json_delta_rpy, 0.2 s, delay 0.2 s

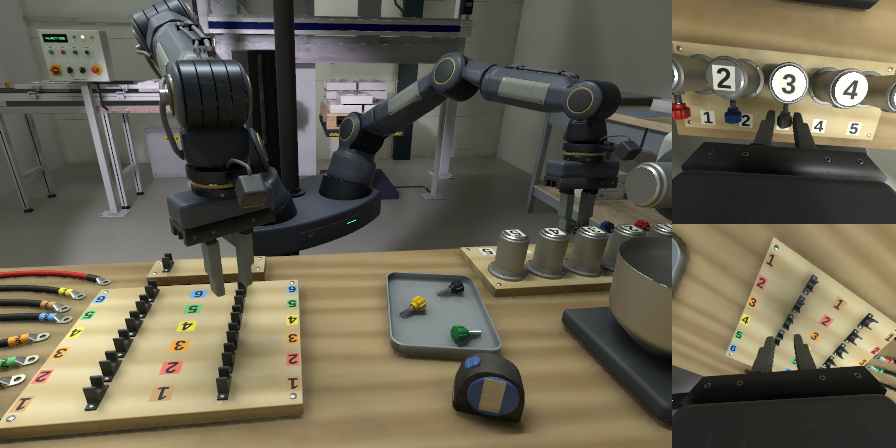R 504 -450 962, 0 0 -100, 0 -100 0, 27. L 691 150 931, 14 -10 -98, -56 -83 0, 25. Camera 914 -628 1231, -69 59 -41, 65 76 1

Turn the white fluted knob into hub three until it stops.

{"right": {"position": {"x": 0.4, "y": 0.4, "z": 0.0}}, "left": {"position": {"x": -0.4, "y": 0.3, "z": -21.1}}}
